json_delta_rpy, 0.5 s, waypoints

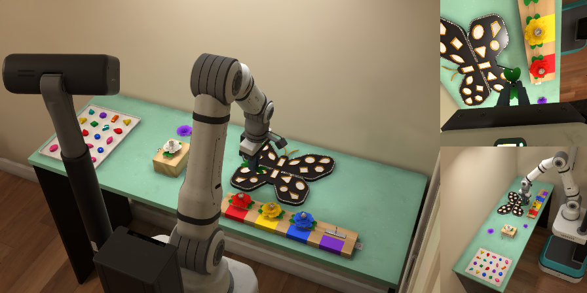R 492 41 124, 2 8 -100, -99 14 -1, 14. Base. Camera -612 -449 1267, 66 36 -66, 44 -90 -5

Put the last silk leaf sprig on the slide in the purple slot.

{"arm": {"position": {"x": -52.0, "y": -194.8, "z": -0.8}, "rotation": {"roll": -0.4, "pitch": 0.6, "yaw": 5.3}, "grip": 0.06}, "base": {"forward": -0.2, "left": 0.0, "turn_left": 0.0}}
